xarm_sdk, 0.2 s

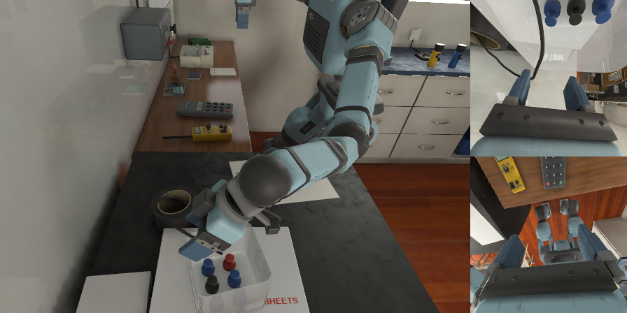R 431 35 345, 0 0 -100, 0 -100 0, 94. L 565 893 183, 61 -5 -79, 9 100 0, 60. Camera 534 1217 604, -7 -79 -61, -100 5 5
right.set_servo_cartesian([431.3, 35.3, 344.7, -180.0, 0.0, 0.0])
right.set_gripper_position(850)
left.set_servo_cartesian([564.6, 893.4, 182.7, 180.0, 37.9, 175.0])
left.set_gripper_position(542)

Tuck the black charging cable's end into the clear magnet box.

right.set_servo_cartesian([431.2, 35.3, 344.8, -180.0, 0.0, 0.0])
left.set_servo_cartesian([552.0, 893.6, 199.6, 180.0, 37.9, 175.1])
